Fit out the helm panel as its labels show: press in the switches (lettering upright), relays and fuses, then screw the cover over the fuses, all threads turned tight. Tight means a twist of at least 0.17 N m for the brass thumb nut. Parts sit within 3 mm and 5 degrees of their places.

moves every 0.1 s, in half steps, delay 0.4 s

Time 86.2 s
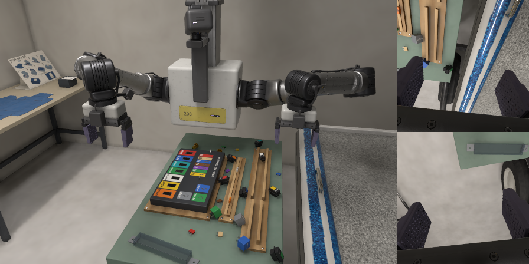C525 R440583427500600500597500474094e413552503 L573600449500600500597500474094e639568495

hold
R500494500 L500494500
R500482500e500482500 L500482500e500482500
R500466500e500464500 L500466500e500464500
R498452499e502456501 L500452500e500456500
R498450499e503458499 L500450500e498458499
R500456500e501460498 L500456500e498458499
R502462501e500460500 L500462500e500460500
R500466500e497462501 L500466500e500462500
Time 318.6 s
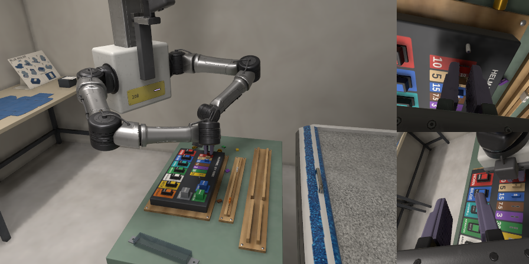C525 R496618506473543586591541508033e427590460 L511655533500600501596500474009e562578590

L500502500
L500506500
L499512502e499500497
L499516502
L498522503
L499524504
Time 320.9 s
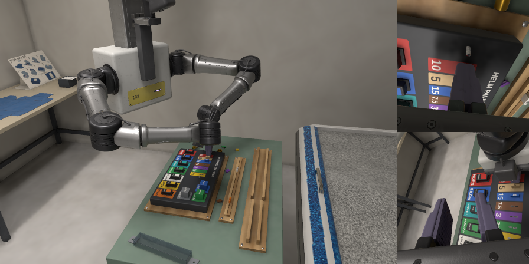C525 R497618506474543586591541508033e427591460 L511657533500600500596500474000e562578589

L500506500
hold
hold
L500502500
L500498500500500500526
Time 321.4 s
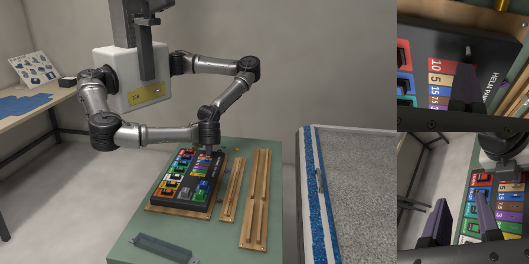C525 R496618506473543586591541508033e427591460 L511657533500600501596500474000e562578589

L498496499
hold
L500500500
hold
hold
hold
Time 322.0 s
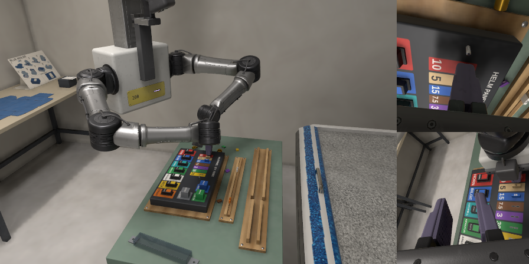C525 R496618506473543586591541508033e427591460 L511656533500600501596500474000e562578589

hold
hold
L500508500
L500512500
L500510500
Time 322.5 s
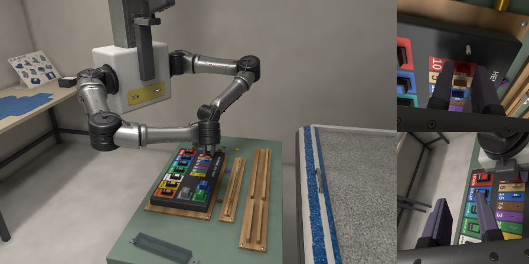C525 R496618506473543586591541508033e427591460 L511656533500600501596500474026e562578589

hold
hold
L500500500500500500474
hold
hold
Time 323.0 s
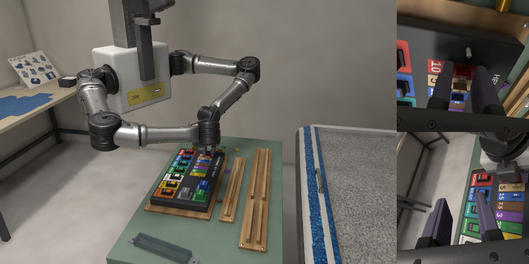C525 R496618506473543586591541508033e427591460 L511658533500600501596500474026e561579589

hold
hold
hold
hold
L500498500
L500496500
